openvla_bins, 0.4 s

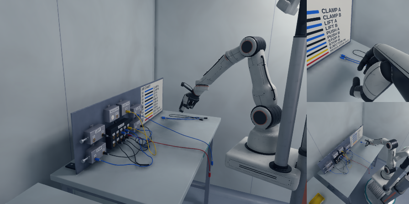R 194 66 1713, -45 85 29, 11 -27 96, 11, tips 25 43 155, 25 90 157, 9 61 105, -14 57 94, -30 56 85. Base. Camera 1471, 1 -97 -26

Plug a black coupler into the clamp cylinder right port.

183 140 194 127 100 130 21 128 128 128 128 128 128 128 128 128 128 128 128 128 128 128 128 128 128
